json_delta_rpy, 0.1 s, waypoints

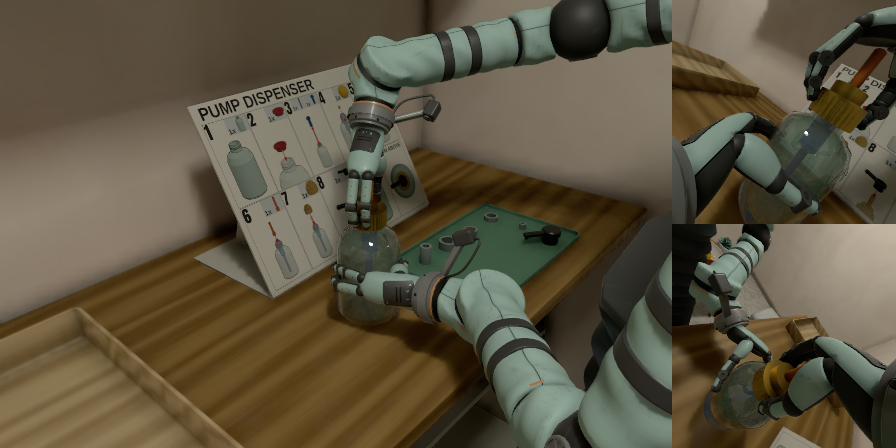R 484 52 164, -1 0 -100, -32 95 0, 46, tips 13 6 104, 21 65 106, 5 64 106. L 479 60 79, 79 -57 -24, -58 -81 0, 81, tips 13 14 101, 18 -81 106, 4 -81 106. Base. Camera 44 629 513, 58 -68 -45, -76 -64 -2

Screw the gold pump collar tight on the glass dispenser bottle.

{"right": {"position": {"x": 1.3, "y": -1.5, "z": -2.0}, "rotation": {"roll": -0.2, "pitch": -0.2, "yaw": -40.1}, "grip": 0.34, "thumb": {"thumb_x": 1.9, "thumb_y": 27.6, "thumb_z": -4.0}, "index": {"index_x": -1.4, "index_y": -11.7, "index_z": -2.0}, "middle": {"middle_x": -1.0, "middle_y": -11.8, "middle_z": -3.6}}, "left": {"position": {"x": -0.2, "y": 0.1, "z": 0.0}, "rotation": {"roll": 0.4, "pitch": 0.0, "yaw": -0.1}, "grip": 0.85, "thumb": {"thumb_x": -0.7, "thumb_y": -11.7, "thumb_z": 2.2}, "index": {"index_x": -0.9, "index_y": 20.1, "index_z": 1.6}, "middle": {"middle_x": -0.1, "middle_y": 11.1, "middle_z": -0.6}}, "base": {"forward": -0.2, "left": -0.2, "turn_left": 0.0}}
